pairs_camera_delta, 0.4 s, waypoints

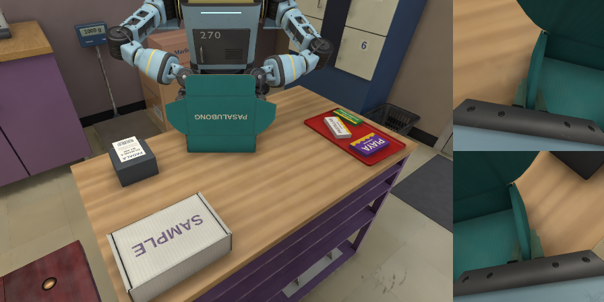R -136 -57 1028, 0 98 19, -100 -1 1, 9. L 99 -59 1029, 0 98 19, -100 0 0, 9. Base. Camera 624, 0 -78 -63

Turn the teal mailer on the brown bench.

R: position x=+1 y=+2 z=+1 rotation rx=-0.3 ry=+0.4 rz=+0.0 grip=-2 | L: position x=-1 y=+2 z=+1 rotation rx=-0.2 ry=+0.0 rz=+0.1 grip=-3 | base forward=-8 left=+42 turn_left=-4.1
